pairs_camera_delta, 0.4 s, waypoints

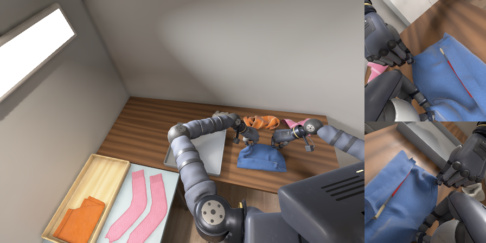R 514 140 980, 15 59 79, -96 -11 26, 0, tips 16 39 123, 17 53 124, 7 45 63, -10 43 56, -22 42 51. L 378 129 1013, 14 59 79, -97 -7 22, 0, tips 16 -40 123, 17 -53 124, 6 -45 63, -10 -43 56, -22 -42 51. Base. Camera 972, -14 -61 -78

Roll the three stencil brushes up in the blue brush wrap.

R: position x=-8 y=+4 z=-27 rotation rx=+5.5 ry=+0.5 rz=-1.4 thumb thumb_x=+3 thumb_y=+26 thumb_z=-12 index index_x=+5 index_y=-25 index_z=-13 middle middle_x=+0 middle_y=-1 middle_z=+1 ring ring_x=+0 ring_y=+0 ring_z=+0 little little_x=+1 little_y=+0 little_z=+1 | L: position x=-8 y=+4 z=-27 rotation rx=+5.6 ry=+0.7 rz=-1.6 grip=+1 thumb thumb_x=+2 thumb_y=-26 thumb_z=-12 index index_x=+5 index_y=+24 index_z=-13 middle middle_x=+0 middle_y=+1 middle_z=+0 ring ring_x=+0 ring_y=+0 ring_z=+0 little little_x=+0 little_y=+0 little_z=+0 | base forward=+0 left=+0 turn_left=+0.0
